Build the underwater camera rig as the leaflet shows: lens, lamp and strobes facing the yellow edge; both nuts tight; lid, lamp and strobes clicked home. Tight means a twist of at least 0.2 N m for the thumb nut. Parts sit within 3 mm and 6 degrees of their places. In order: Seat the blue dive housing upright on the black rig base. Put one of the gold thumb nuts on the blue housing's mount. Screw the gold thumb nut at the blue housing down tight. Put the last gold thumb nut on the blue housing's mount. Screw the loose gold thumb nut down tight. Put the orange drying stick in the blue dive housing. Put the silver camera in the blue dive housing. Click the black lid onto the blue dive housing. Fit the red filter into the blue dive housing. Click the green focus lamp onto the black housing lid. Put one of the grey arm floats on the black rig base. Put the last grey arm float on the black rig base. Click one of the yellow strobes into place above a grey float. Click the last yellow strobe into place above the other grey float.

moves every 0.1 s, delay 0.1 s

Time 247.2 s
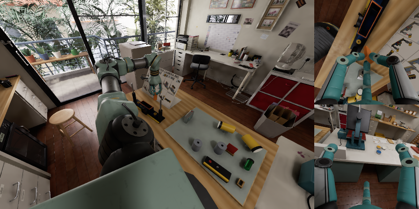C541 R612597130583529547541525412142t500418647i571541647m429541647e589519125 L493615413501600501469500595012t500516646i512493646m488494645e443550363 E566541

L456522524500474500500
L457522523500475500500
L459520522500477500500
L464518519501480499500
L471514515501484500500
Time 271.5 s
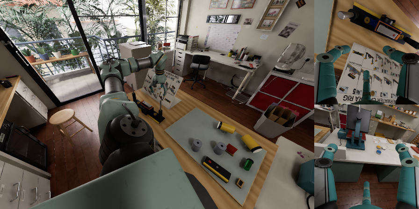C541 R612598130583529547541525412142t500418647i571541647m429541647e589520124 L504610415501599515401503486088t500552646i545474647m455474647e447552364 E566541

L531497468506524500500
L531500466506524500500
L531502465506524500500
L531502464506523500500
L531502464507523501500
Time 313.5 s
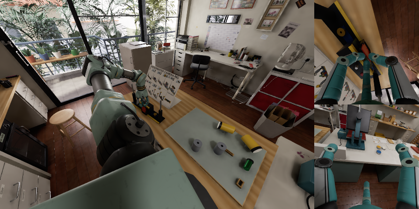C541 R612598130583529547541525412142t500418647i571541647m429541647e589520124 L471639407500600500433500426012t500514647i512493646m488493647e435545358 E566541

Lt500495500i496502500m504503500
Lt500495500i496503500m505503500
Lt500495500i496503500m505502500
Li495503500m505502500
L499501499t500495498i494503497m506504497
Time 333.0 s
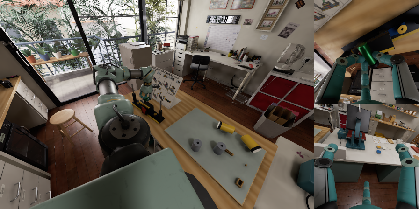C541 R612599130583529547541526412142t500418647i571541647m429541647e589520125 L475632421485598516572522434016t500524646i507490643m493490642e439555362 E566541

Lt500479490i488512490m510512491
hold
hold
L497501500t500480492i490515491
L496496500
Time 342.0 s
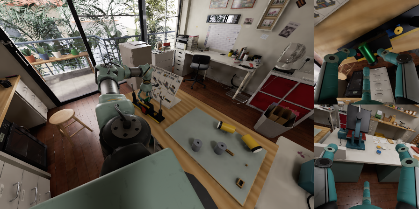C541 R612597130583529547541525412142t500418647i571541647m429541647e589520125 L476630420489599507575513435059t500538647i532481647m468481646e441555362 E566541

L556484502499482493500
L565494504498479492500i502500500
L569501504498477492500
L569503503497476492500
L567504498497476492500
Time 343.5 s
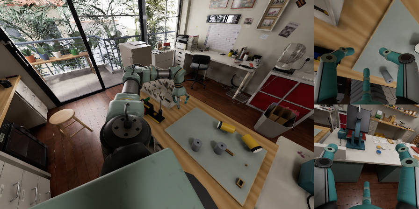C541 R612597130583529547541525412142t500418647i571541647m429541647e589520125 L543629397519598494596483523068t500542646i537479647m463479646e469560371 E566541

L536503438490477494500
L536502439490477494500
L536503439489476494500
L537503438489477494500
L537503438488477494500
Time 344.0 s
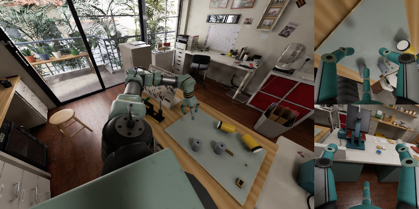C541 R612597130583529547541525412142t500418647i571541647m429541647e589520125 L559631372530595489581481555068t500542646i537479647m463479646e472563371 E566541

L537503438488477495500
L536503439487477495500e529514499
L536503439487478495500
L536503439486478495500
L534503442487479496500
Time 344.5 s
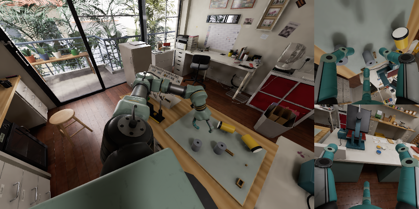C541 R612598130583529547541525412142t500418647i571541647m429541647e589520125 L575633347540590485559487580068t500542646i537479647m463479646e482569371 E566541

L531504447487481496500
L523509460489484497500
L514513475491488498500
L506512488494492499500
L501507496
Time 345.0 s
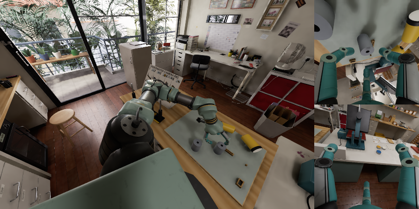C541 R612598130583529547541525412142t500418647i571541647m429541647e588520125 L586636329548586481538499592068t500542646i537479647m463479646e493578368 E566541

hold
hold
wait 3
L498499501
hold
hold
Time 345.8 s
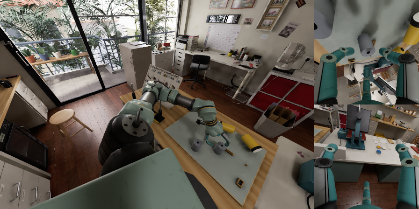C541 R612598130583529547541525412142t500418647i571541647m429541647e588520125 L586637329549585481536501593068t500542646i537479647m463479646e493580368 E566541

hold
L503509499
L508520497500500499500
L512530495
L514531494e517519491
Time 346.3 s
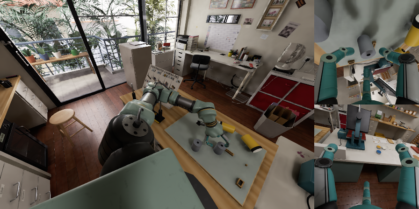C541 R612598130583529547541525412142t500418647i571541647m429541647e589520125 L588641328549585481536501593068t500542646i537479647m463479646e494581367 E566541

L513529494e517515492
L512523495e514513493
L507515496e511510494
Le506506496
hold
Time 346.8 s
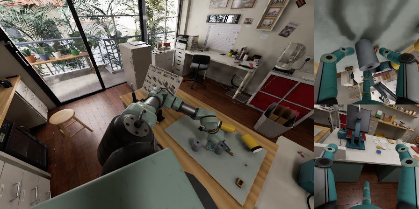C541 R612597130583529547541525412142t500418647i571541647m429541647e588520125 L592651326549585481536500593068t500542646i537479647m463479646e499587364 E566541

L499499500
hold
hold
Lt500492500i493504500m507504500
Lt500488500i490506500m510506500
Lt500488500i490506500m510506500
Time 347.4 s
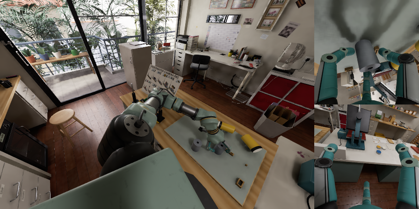C541 R612598130583529547541525412142t500418647i571541647m429541647e588520125 L593652326549585481536500593062t500538647i534481647m466480646e500588364 E566541

Lt500489500i490506500m510506500
Lt500499499i497501499m503502499
Lt500496498i494503497m507504497
Lt500493496i490506495m511507495
Lt500492497m510506496
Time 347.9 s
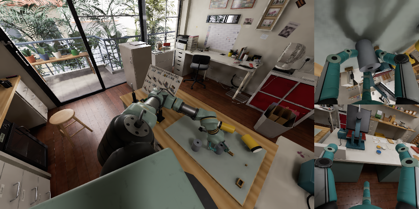C541 R612598130583529547541525412142t500418647i571541647m429541647e588520125 L593652326549585481536500593047t500531646i527485646m473484646e500588364 E566541

Li492505497m508506497
hold
L497491501500499500500
L495477503500498501500
L488462510499494502500
L478454520498489505500
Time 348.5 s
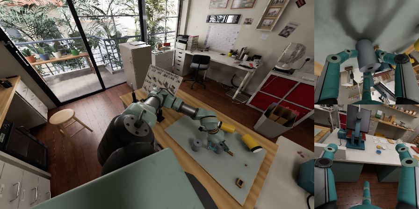C541 R612598130583529547541525412142t500418647i571541647m429541647e588520125 L592650326549585481535500594046t500531646i526485646m473484646e499587364 E566541

L468451528497485508500
L463450532497482509500
L461450534497481509500
L461451534498480509500
L461451534498480509500
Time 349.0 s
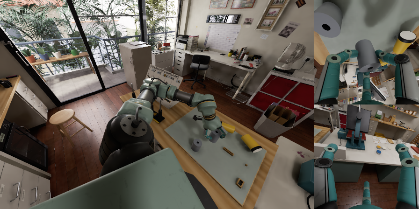C541 R612598130583529547541525412142t500418647i571541647m429541647e588520124 L581631337544589488516506599046t500531646i526485646m473484646e490575369 E566541

L461451533498480509500
L461451534498479508500
L460451534499479507500i493506498
L459453535500479507500
L457456536500478507500
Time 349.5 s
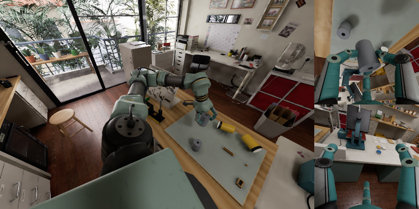C541 R612598130583529547541525412142t500418647i571541647m429541647e589520125 L565612351536593497486509599046t500531646i526485646m473484646e477563371 E566541

L455461537500478507500
L453466539500477506500
L450473540501478506500m507507497
L448480541501477505500
L446487542502478505500
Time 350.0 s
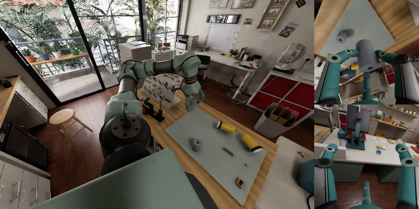C541 R612598130583529547541525412142t500418647i571541647m429541647e589520125 L547596367527596507455506589046t500531646i527485646m473484646e463555370 E566541

L445492543503478504500
L445496543503478504500
L445498543503478503500
L445499543503478503500e467497487
L444499543504478502500e469499486
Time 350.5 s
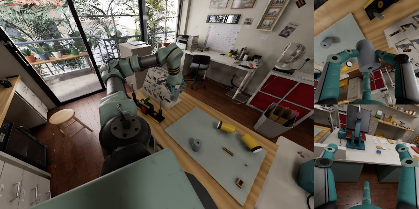C541 R612598130583529547541525412142t500418647i571541647m429541647e589520125 L525593384517597517430500571046t500531646i526485646m473485646e447552365 E566541

L444499543505478502500
L444499542505478502500
L445499542506479501500
L445499543506479501500
L445499543506479500500i493507497m507507498
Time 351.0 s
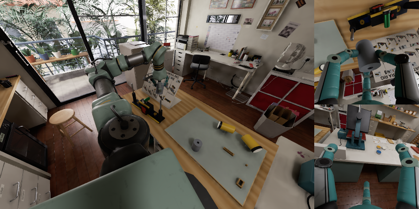C541 R612597130583529547541525412142t500418647i571541647m429541647e589520125 L502593402508596526411495546046t500531646i526485646m473485646e435551358 E566541

L444499543506479500500
L444499542507479499500e485502490
L444499542508479499500e489502492
L445498542508479499500e492505495
L445499542508479499500
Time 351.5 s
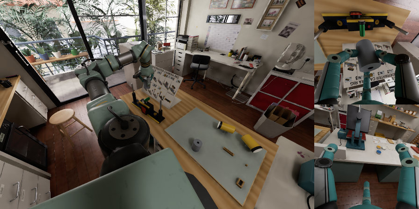C541 R612597130583529547541525412142t500418647i571541647m429541647e589520125 L480593420500593536402493518046t500532646i527486646m473485646e428551354 E566541

L445498542508479498500
L445499542509480497500
L447500540510480497500
L451501537509482497500
L462506529508484498500
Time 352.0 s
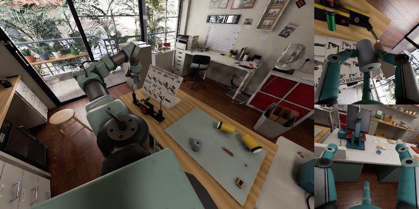C541 R612598130583529547541525412142t500418647i571541647m429541647e589520124 L457594438491589545401496488046t500532646i527486646m473485646e427552353 E566541

L475512519507487498500
L487514509505491499500
hold
hold
hold
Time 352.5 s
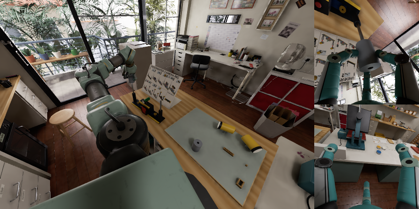C541 R612598130583529547541525412142t500418647i571541647m429541647e590520124 L447598447485585550404500471046t500532646i527486646m473485646e428554353 E566541

L500498498501500500500
hold
hold
hold
hold
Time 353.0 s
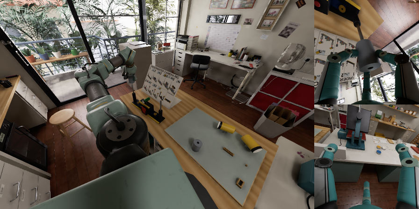C541 R612598130583529547541525412142t500418647i571541647m429541647e590520124 L447598447485585551404500470046t500532646i527486646m473485646e427554353 E566541

hold
L499498498
L499498497
Li494506497m506507497
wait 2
L499502499498500499500
L498506498496500498500
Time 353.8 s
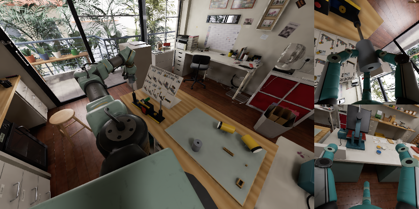C541 R612598130583529547541525412142t500418647i571541647m429541647e590520124 L447598446485585551404500470046t500532646i527486646m473486646e427554353 E566541

L498510498495500498500e505504504
L498510499e503504503
L499510499e503505502
L499508499e501503501
L499506499e501502501
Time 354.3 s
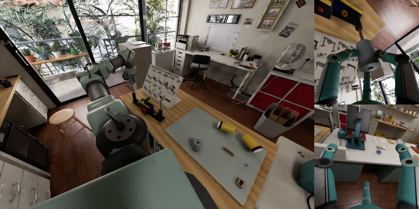C541 R612597130583529547541525412142t500418647i571541647m429541647e590519125 L446602446486587547404501470045t500532646i526487646m473486646e428555354 E566541

L499503498e500501500
Le500500500
hold
hold
L499509499499500500500e500496501
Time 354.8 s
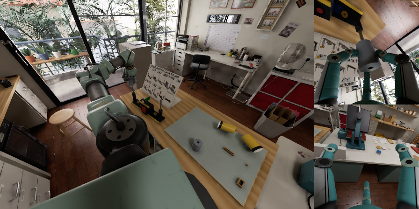C541 R612597130583529547541525412142t500418647i571541647m429541647e589519125 L446603446486587547404501470045t500532646i526487646m473486646e428555354 E566541

Re501498498 L499519499e502500501
L499529499
L500533499499500500500t500490497i495506498
L500534499
L500533498499500500500
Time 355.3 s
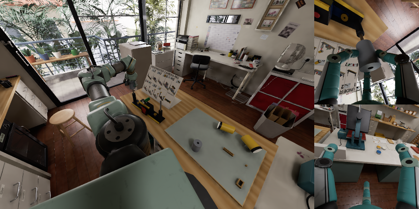C541 R612598130583529547541525412142t500418647i571541647m429541647e589520124 L446614446486588545405500470045t500532646i526487646m472486646e429557354 E566541

L500529498
L499524498
L499518498
L500513498
hold
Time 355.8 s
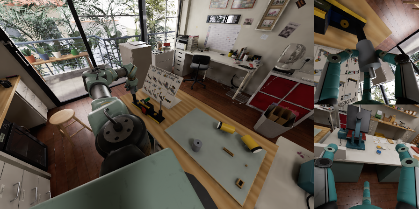C541 R612598130583529547541525412142t500418647i571541647m429541647e589520124 L446626446486588545405500470045t500532646i526487646m472486646e430559355 E566541

hold
Lt500491498i496505499
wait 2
Lt500495499i498503499m503503499
Lt500500499i500500499m501500500
Lt500501500i501499500m499499500
Lt500503500i503499500m498499500
Lt500503500i504498500m497498500
Lt500505500i506496500m495497500
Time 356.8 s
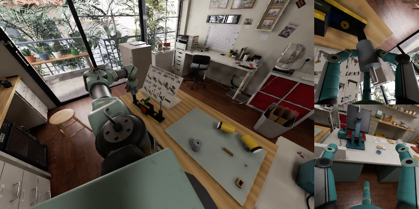C541 R612598130583529547541525412142t500418647i571541647m429541647e589520124 L446627446486588545405500470049t500534647i527486646m471485646e431559355 E566541

Lm496497500
L499499499i504496501
Lm499498500
hold
hold
hold
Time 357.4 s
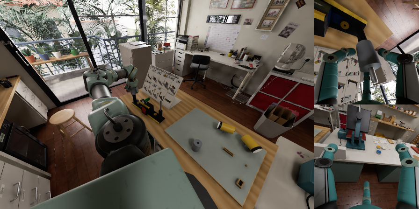C541 R612598130583529547541525412142t500418647i571541647m429541647e589520124 L446627446486588545405500470062t500539646i534481647m466481646e431559355 E566541

L501488494
L503476488
L505463481e482494487
L507457476500501500500t500503500i503498500m497498500e481492487
L512459473498506502500e483491487
L519466471497512504500t500503500
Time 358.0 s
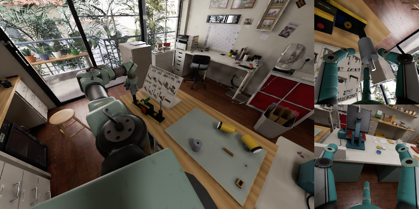C541 R612598130583529547541525412142t500418647i571541647m429541647e589520124 L448618441486588545404500470063t500539646i534480647m466480646e426557352 E566541

L525477471496518506500
L528486471496521507500
L529491472496522507500
L529492472496523507500
L529492472496523507500
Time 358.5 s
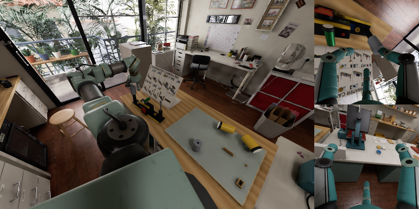C541 R613598130583529547541525412142t500418647i571541647m429541647e590520125 L458609430489589543401491493068t500542646i536479647m463479646e422553349 E566541

L528492472496523507500
L529492472496523507500
L529492473496523507500e501497501
L529493473497524507500e501497501
L529492473497524507500
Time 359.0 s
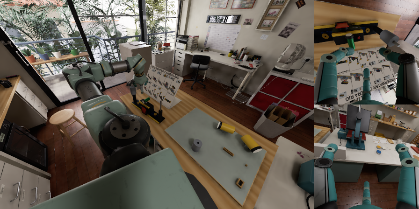C541 R612598130583529547541525412142t500418647i571541647m429541647e590520125 L470606419494591541405482526068t500542646i536479647m463479646e421550348 E566541

L529493473498524507500
L529493472498524506500
L529492472498524506500
L528492472498523506500
L529493473498523506500
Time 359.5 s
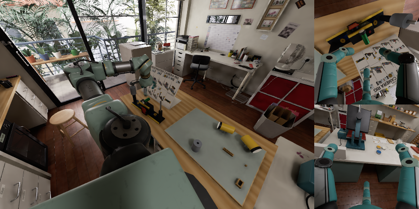C541 R612599130583529547541525412142t500418647i571541647m429541647e589521124 L482604408499592540421475556068t500542646i536479647m463479646e423548349 E566541

L530494473498524506500
L531497473497524506500
L531500472497524505500
L533504472496523504500e518505513
L534507473496523504500e519507514
